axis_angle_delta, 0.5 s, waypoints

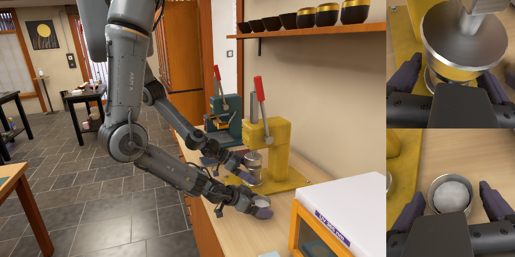R 371 -266 38, 84 -9 -53, -11 -99 0, 94. L 446 -106 60, 69 -49 -53, -58 -82 0, 94. Base. Camera -68 -826 618, 32 88 -36, 93 -37 -8

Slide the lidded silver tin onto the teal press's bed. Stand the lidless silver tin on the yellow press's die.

right position: 0.2 0.0 0.0; rotation: 0.26 0.95 -0.17 0.1; gripper: 5.6
left position: 0.2 -0.1 -0.1; rotation: 0.64 0.76 -0.12 0.1; gripper: 5.6
base: 0.0 0.0 0.0
